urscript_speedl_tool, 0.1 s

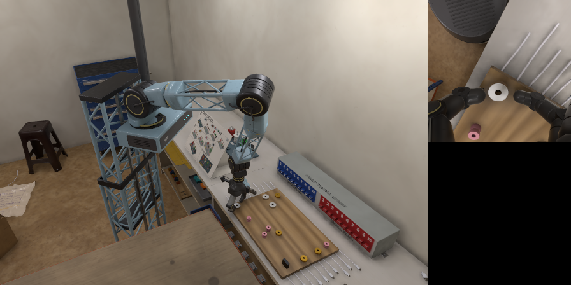R 96 1126 1167, -1 100 0, 59 0 80, 46, tips 0 -36 158, 30 125 157, 0 33 160, -30 125 157. Base. Camera 1156, -1 53 85, 100 2 0

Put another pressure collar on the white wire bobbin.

speedl(in_tool([0.000, 0.000, 0.000, 0.00, 0.00, 0.00]), a=5)
rq_move(191)
set_thumb([0.000, 0.000, 0.000])
set_index([0.000, 0.000, 0.000])
set_middle([0.000, 0.000, 0.000])
set_ring([0.000, 0.000, 0.000])
set_base([0.000, 0.000, 0.00])
